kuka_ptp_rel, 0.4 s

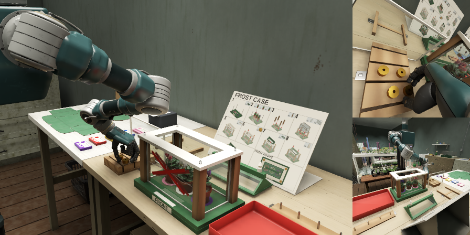R joints 63 -2 -113 92 -145 100 -42, 404 116 50, 1 0 -100, 85 -53 1, 33, tips 15 23 124, 24 71 126, 6 70 125, -10 42 59, -21 39 54. Torso joints 855. Base. Camera -129 -849 565, 60 74 -30, 78 -63 1

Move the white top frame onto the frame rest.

PTP_REL {A1 0.14, A2 0.24, A3 0.01, A4 0.25, A5 0.03, A6 -0.01, A7 -0.02}
GRIP(34.2)
SET_index({index_x 0.0, index_y -1.2, index_z 0.0})
SET_ring({ring_x 0.1, ring_y -0.5, ring_z 3.2})
SET_little({little_x -0.5, little_y 0.1, little_z 2.5})
